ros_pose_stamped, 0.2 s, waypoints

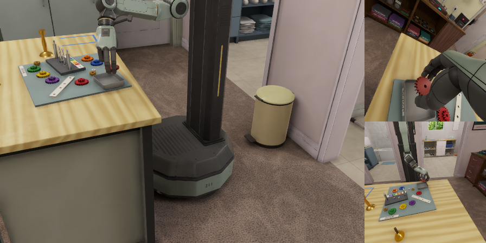R 440 151 830, -1 1 -100, 40 91 1, 52, tips 19 20 149, 30 90 150, 8 92 150, -14 52 68. Base. Camera 823 1520 1418, -40 -75 -52, -89 45 2
pose: {position: {x: 0.4401, y: 0.1514, z: 0.8303}, orientation: {x: -0.207, y: -0.978, z: -0.005, w: 0.005}}
gripper: {position: 0.0522}
thumb: {thumb_x: 0.0189, thumb_y: 0.0197, thumb_z: 0.1487}
index: {index_x: 0.0302, index_y: 0.0903, index_z: 0.1498}
middle: {middle_x: 0.0083, middle_y: 0.0918, middle_z: 0.1500}
ring: {ring_x: -0.0136, ring_y: 0.0519, ring_z: 0.0676}
base: {forward: 0.0000, left: 0.0000, turn_left: 0.000}

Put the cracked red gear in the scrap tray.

pose: {position: {x: 0.4513, y: 0.1296, z: 0.8143}, orientation: {x: -0.215, y: -0.977, z: 0.002, w: -0.001}}
gripper: {position: 0.0381}
thumb: {thumb_x: 0.0206, thumb_y: 0.0330, thumb_z: 0.1469}
index: {index_x: 0.0293, index_y: 0.0834, index_z: 0.1489}
middle: {middle_x: 0.0083, middle_y: 0.0850, middle_z: 0.1486}
ring: {ring_x: -0.0136, ring_y: 0.0510, ring_z: 0.0675}
base: {forward: 0.0005, left: 0.0000, turn_left: 0.000}
